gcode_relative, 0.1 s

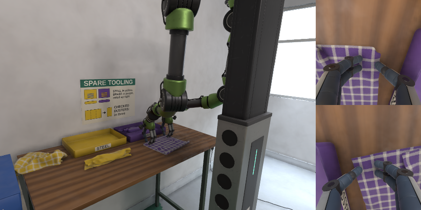R 467 -130 862, 0 0 -100, -100 -3 0, 25, tips 0 -22 146, 12 21 147, -12 21 147. L 451 49 861, 0 0 -100, 100 4 0, 26, tips 0 22 145, 12 -21 147, -12 -21 146. Base. Camera -430 777 1344, 73 -66 -21, -66 -75 4

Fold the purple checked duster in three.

T1 G91 G1 X0.0 Y0.0 Z0.0 A0.0 B0.0 C0.0 S25.8
T2 G91 G1 X-0.1 Y0.0 Z-0.6 A0.0 B0.0 C0.0 S26.1
